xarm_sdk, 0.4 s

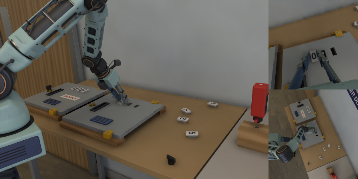R 550 215 66, 52 17 -84, 32 -95 1, 34. Base. Camera -40 -797 533, 52 78 -34, 82 -57 -7
arm.set_servo_cartesian([549.7, 214.6, 65.7, 179.4, -33.1, 18.8])
arm.set_gripper_position(208)
base.move(0.0, 0.0, 0.0)

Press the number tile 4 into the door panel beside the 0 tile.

arm.set_servo_cartesian([561.6, 204.5, 82.7, 179.5, -33.6, 18.4])
